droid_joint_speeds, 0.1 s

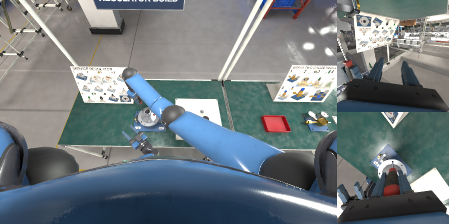R joints -42 48 43 0 -92 165, 533 197 236, -1 0 -100, 85 -53 0, 30. L joints -46 -20 83 -89 -96 105, 346 257 176, 65 76 3, -75 63 22, 49. Torso joints 845. Base. Camera 92 1 942, 45 1 -89, 2 -100 0

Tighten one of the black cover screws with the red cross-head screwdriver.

[0.00, 0.00, 0.00, 0.00, 0.00, 0.00, 0.99, 0.00, 0.00, 0.00, 0.00, 0.00, 0.00, 0.48, 0.000, 0.000, 0.000, 0.00]
